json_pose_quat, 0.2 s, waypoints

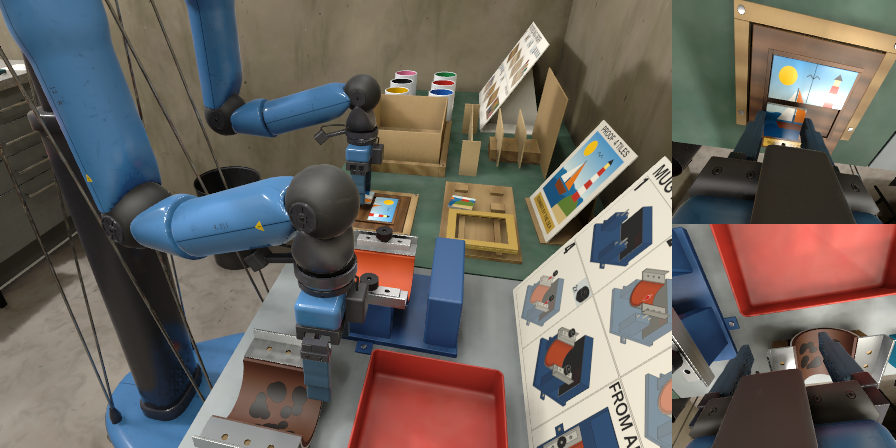R 423 -321 76, 0 0 -100, 0 -100 0, 94. L 373 196 38, 0 0 -100, -4 -100 0, 51. Base. Camera 531 -711 521, -20 83 -52, 98 22 -3
{"right": {"position": [0.423, -0.321, 0.076], "rotation": [0.000, -1.000, 0.000, 0.000], "gripper": 0.094}, "left": {"position": [0.373, 0.196, 0.038], "rotation": [0.002, 1.000, -0.020, -0.001], "gripper": 0.051}, "base": [0.000, 0.000, 0.000]}

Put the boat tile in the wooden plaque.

{"right": {"position": [0.424, -0.321, 0.075]}, "left": {"position": [0.373, 0.196, 0.036], "rotation": [0.003, 1.000, -0.018, -0.002], "gripper": 0.048}, "base": [0.000, 0.001, 0.000]}
